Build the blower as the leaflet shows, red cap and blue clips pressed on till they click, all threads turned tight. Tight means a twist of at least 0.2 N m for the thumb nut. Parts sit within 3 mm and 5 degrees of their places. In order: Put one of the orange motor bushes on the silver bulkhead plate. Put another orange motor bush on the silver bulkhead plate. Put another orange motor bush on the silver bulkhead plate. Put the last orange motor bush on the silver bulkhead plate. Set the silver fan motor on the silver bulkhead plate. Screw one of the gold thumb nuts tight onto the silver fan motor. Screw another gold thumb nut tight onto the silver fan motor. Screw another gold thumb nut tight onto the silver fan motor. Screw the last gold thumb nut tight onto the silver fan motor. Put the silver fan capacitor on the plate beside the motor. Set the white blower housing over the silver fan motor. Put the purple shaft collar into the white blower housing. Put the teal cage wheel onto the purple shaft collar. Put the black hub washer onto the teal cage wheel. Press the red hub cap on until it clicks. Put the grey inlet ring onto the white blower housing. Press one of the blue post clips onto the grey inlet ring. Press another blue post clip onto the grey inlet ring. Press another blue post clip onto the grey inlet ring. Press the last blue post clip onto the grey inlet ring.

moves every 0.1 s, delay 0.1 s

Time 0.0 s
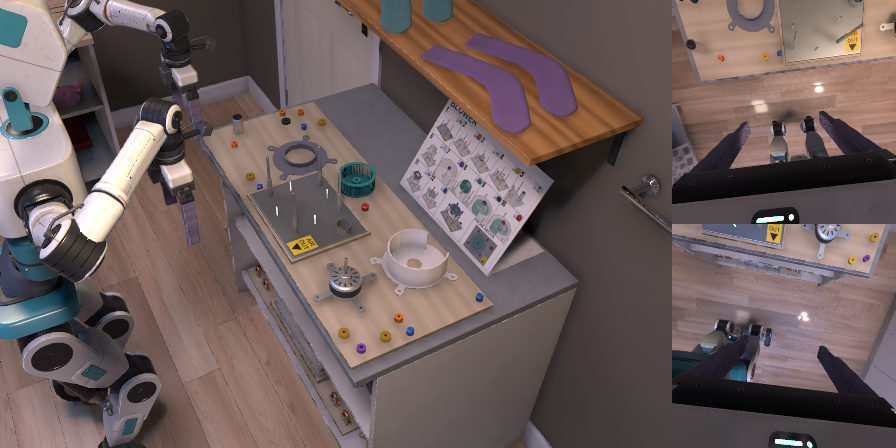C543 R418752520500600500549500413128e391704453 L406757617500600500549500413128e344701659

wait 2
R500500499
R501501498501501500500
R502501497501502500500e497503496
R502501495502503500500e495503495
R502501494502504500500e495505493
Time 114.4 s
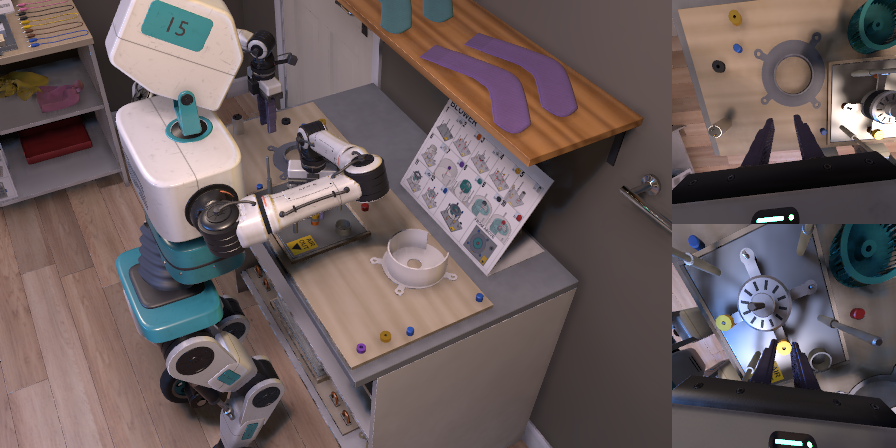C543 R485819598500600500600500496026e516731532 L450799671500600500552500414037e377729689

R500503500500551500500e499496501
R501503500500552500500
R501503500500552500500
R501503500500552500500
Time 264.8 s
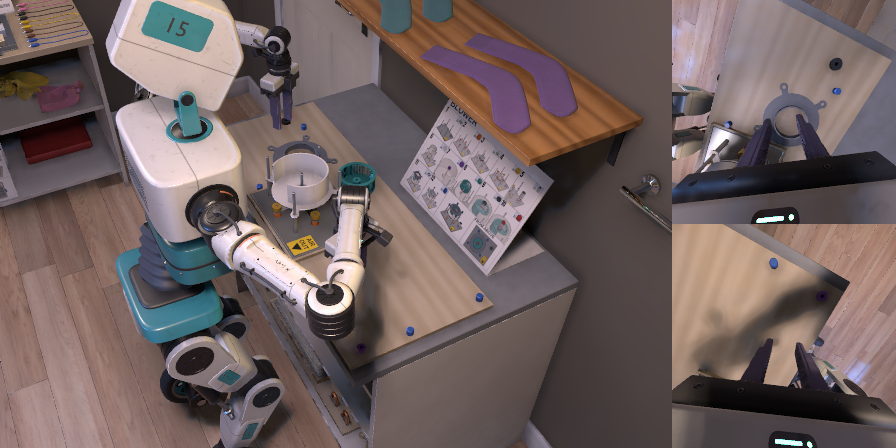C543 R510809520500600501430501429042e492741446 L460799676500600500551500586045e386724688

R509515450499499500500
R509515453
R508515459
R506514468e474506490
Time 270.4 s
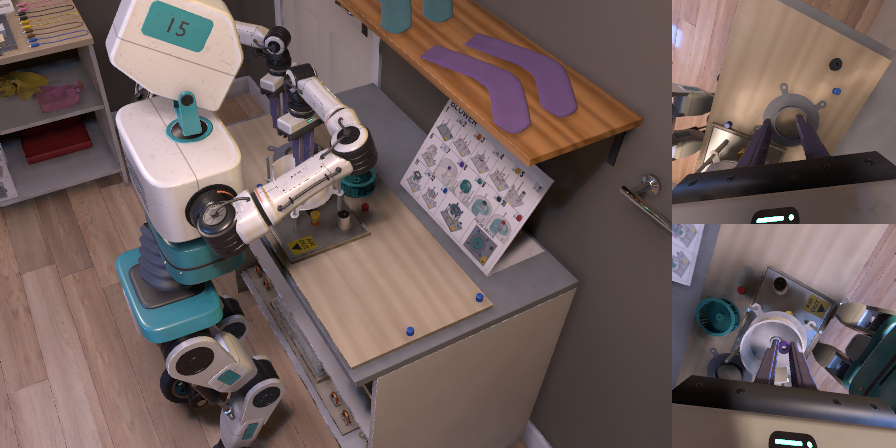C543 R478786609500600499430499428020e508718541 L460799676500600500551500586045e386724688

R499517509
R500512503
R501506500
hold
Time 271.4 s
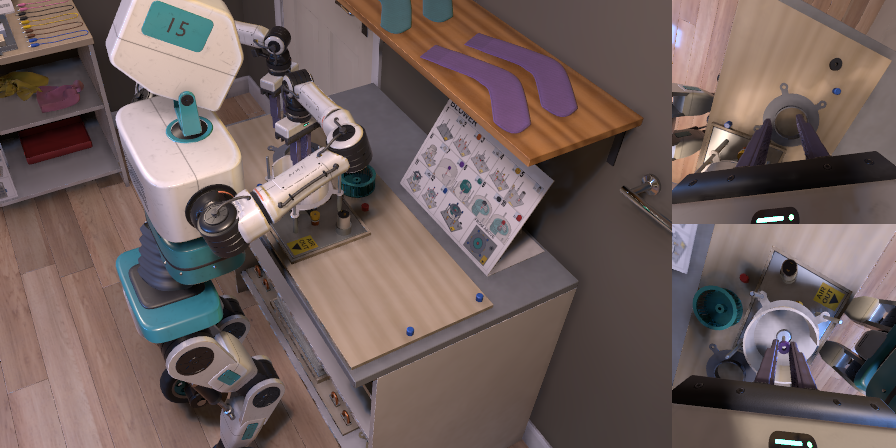C543 R477794615500600500430500428020e506722546 L460799676500600500551500586045e386724688

R500506500
R500505500
R500505500
R500506500
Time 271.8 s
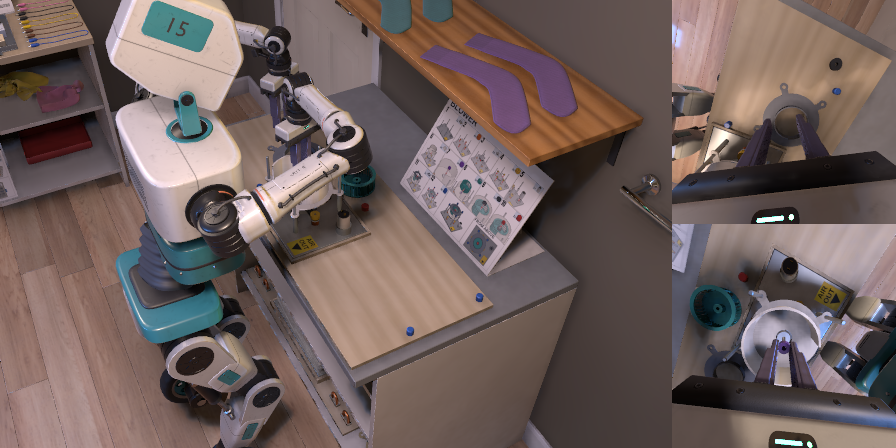C543 R476796615500600500430500428020e507723547 L460799676500600500551500586045e386724688

R500506500
R500506500
R500506500
R500506500
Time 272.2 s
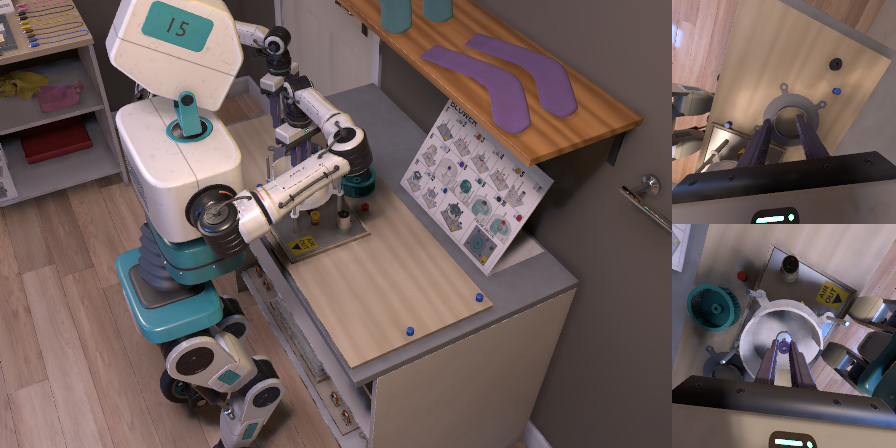C543 R477799615500600500430500428020e507724547 L460799676500600500551500586045e386724688

R500505500
R500505500
R500506500
R500506500
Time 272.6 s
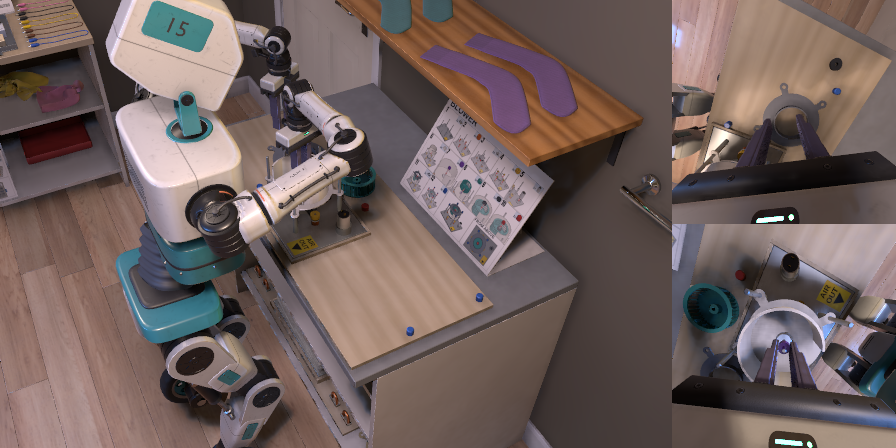C543 R476801615500600500430500428020e507726547 L460799676500600500551500586045e386724688

R500505500
R500505500
R500506500
R500506500
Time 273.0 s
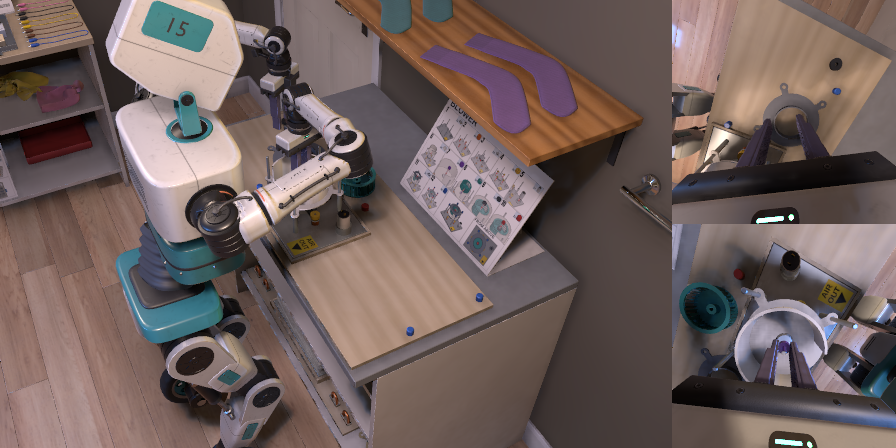C543 R477803615500600500430500428020e507727547 L460799676500600500551500586045e386724688

R500506500
R500506500
R500505500
R500505500
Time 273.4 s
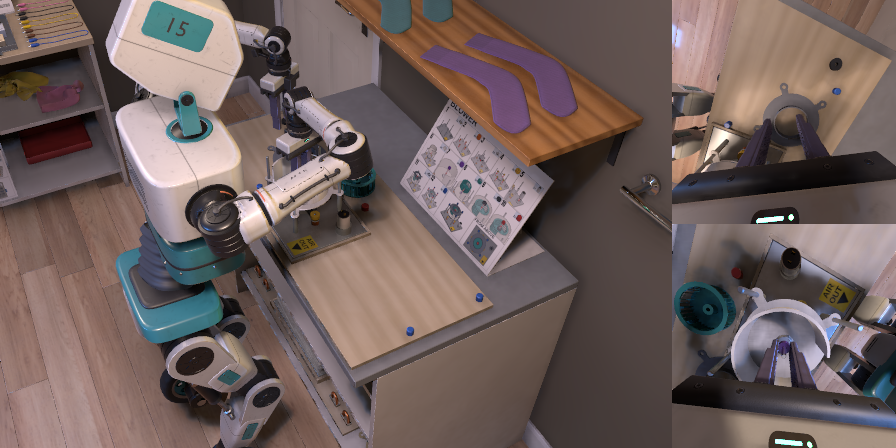C543 R476807615500600500430500428020e507728548 L460799676500600500551500586045e386724688

R500506500
R500505500
hold
hold
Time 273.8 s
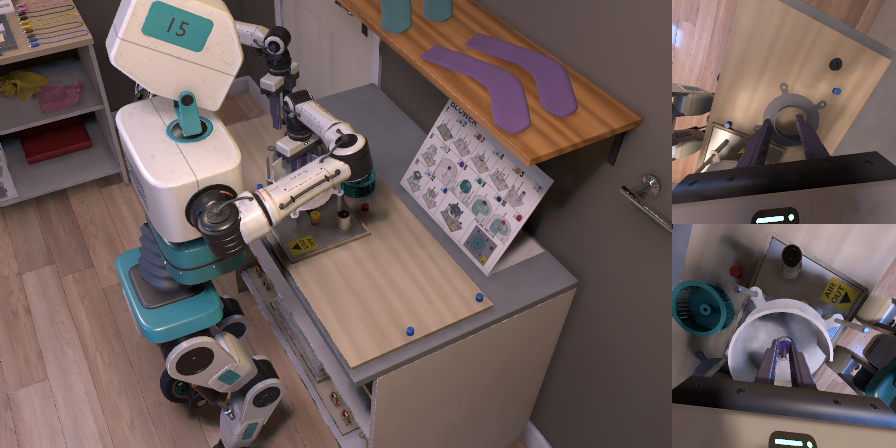C543 R477808615500600500430500428020e507729548 L460799676500600500551500586045e386724688

R500501500500500500513
hold
hold
hold
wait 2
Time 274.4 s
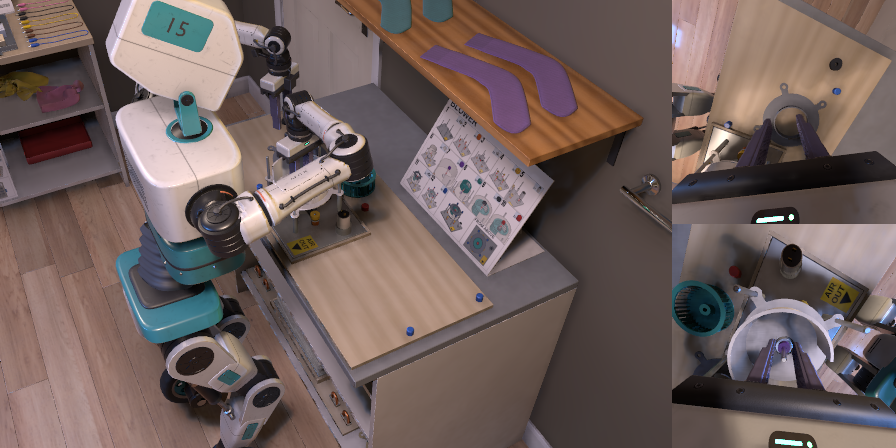C543 R477809615500600500430500428033e507729548 L460799676500600500551500586045e386724688

R500499500
R500491500
R500480500
R500467500e497481497 L503493498
R501457499e497476494 L508486495500501500500
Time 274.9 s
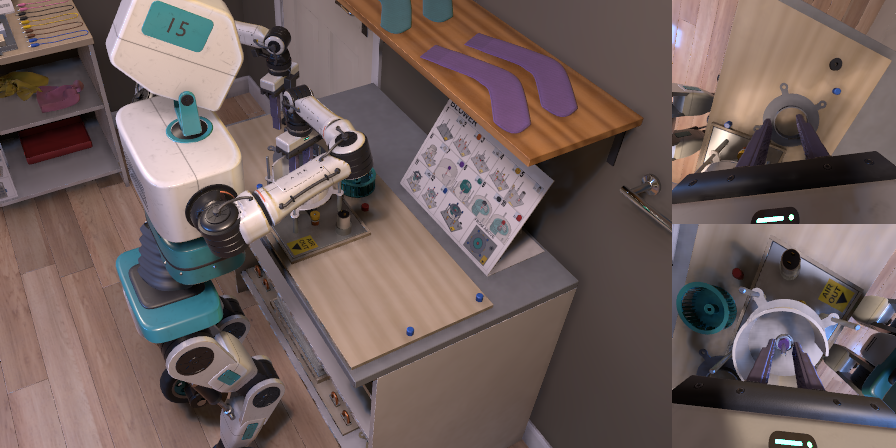C543 R476803615500600500431500428033e507727547 L460799676500600500551500586045e386724688

R508461486e503478483 L520486487500503500500
R516471471e512485469 L533493478500504500500
R523484460 L542498472500505500500
R525495454 L545500470500505500500
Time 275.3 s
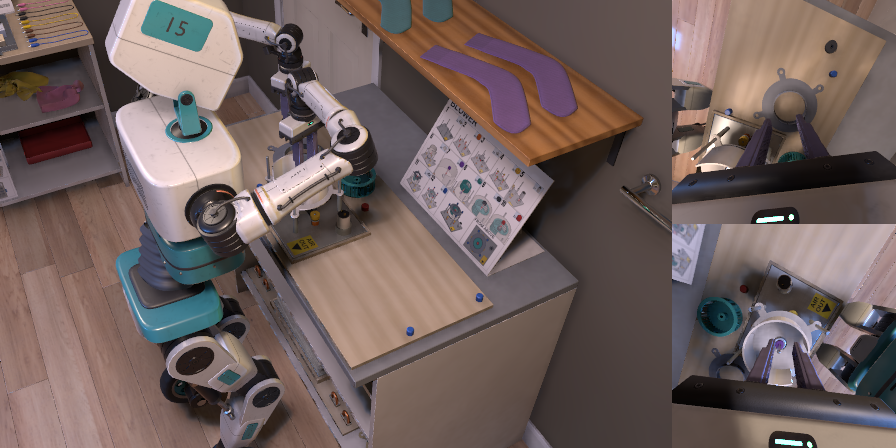C543 R483787604500600500430501428033e511718535 L474794668500600500556500583045e401718685

R526500453 L545501470500506500500
R526502452 L545501470500506499500
R526504452 L545502470500506499500
R526505452 L544505471500505499500e544500475
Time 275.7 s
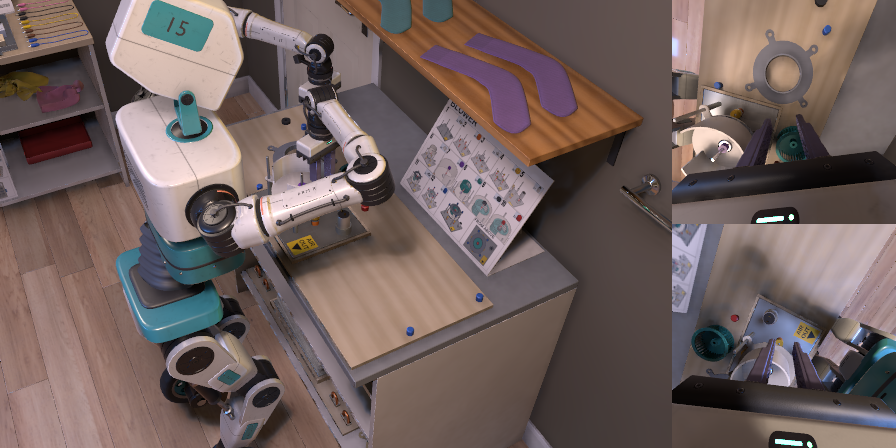C543 R494788583500600501431501428033e518720512 L493795654499600500563500578045e423717677

R527506452 L542515473500505499500
R527506452e497508447 L538526476500505499500
R526506453e493509448 L531530479500504499500
R526506453e489510449 L525529484500503499500
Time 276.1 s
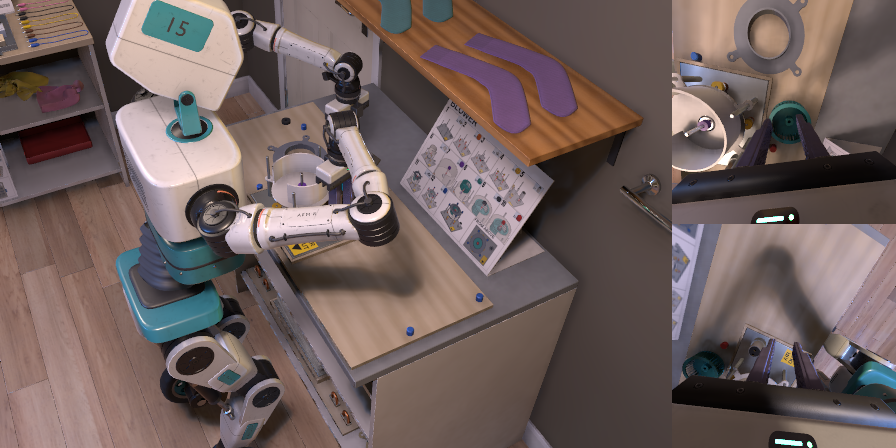C543 R506790563500600501431501428033e517725488 L510804643499600500568501573045e440722666

R526506452 L516524491500502499500
R526505452 L508518496
R526505453 L503510499
R526506453 L501504500
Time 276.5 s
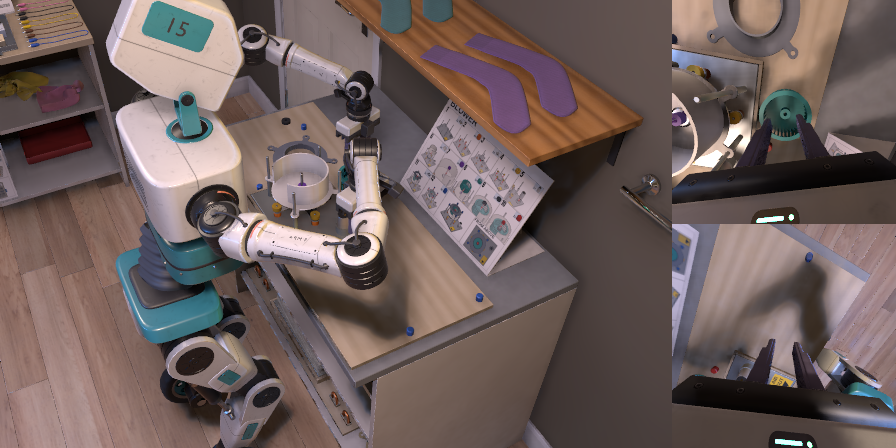C543 R517793542500600501431500428033e509731467 L514812641500600500569500572045e445728663

R523507458
R520507464
R514509476
R508511487 L500500500
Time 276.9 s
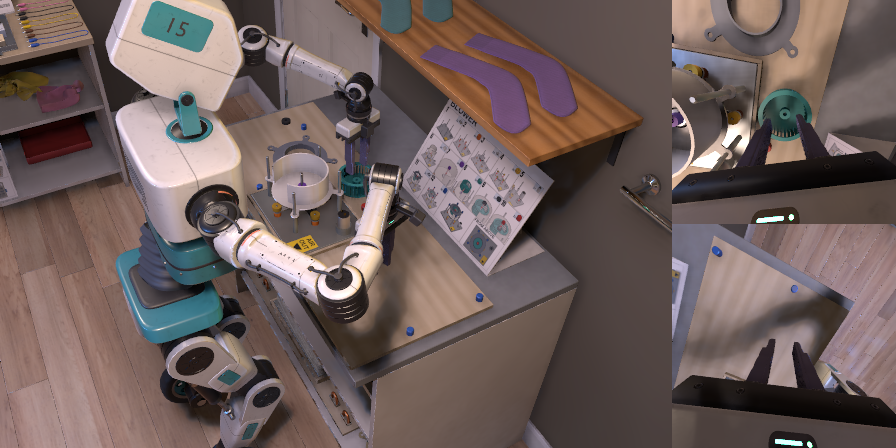C543 R526796527500600501430500428033e503735457 L514812641500600500569500572045e445728663

R503509495
R501504499
hold
hold
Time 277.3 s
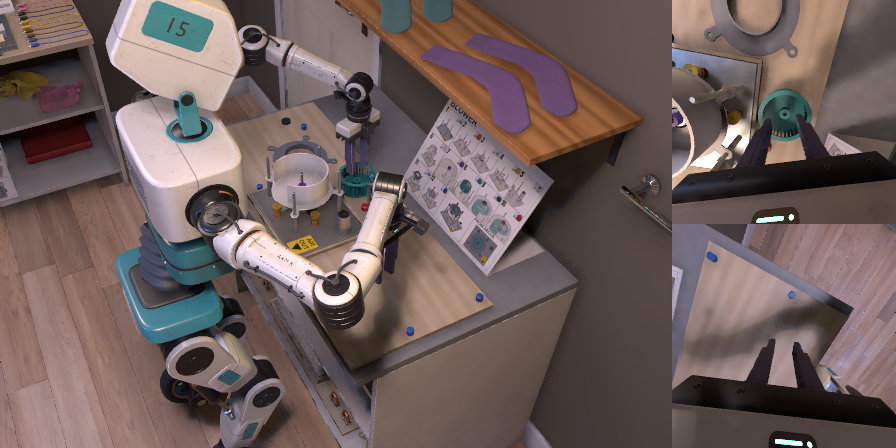C543 R527799525500600500430500428033e501737454 L514812641500600500569500572045e445728663

hold
L500510501
L500521502
L500528502
L501529501
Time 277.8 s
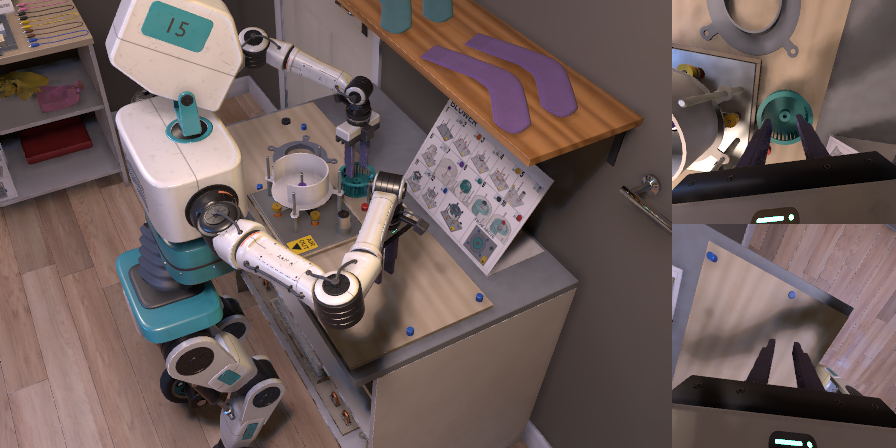C543 R527799525500600500430500428033e501737454 L514817641500600500569500572045e445730663

L500523500
L500515500
L500507500
L500503500
